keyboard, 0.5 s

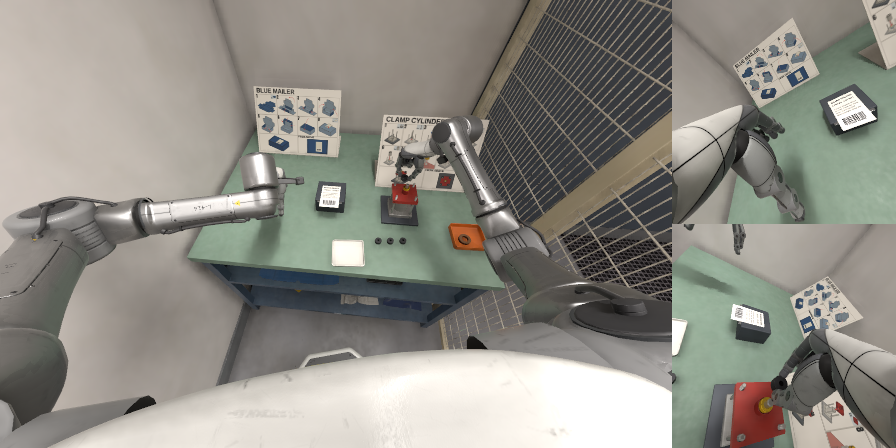R 249 555 607, 0 100 -1, -79 1 61, 10, tips 16 33 134, 17 69 136, 7 48 69, -11 46 60. L -173 547 494, 0 100 0, 16 0 -99, 104, tips 9 10 133, 25 -112 135, 6 -113 135, -11 -113 131. Base. Camera 755, 0 82 58, 100 0 0

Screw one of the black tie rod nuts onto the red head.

R> a10 f34 w29 q5 x10
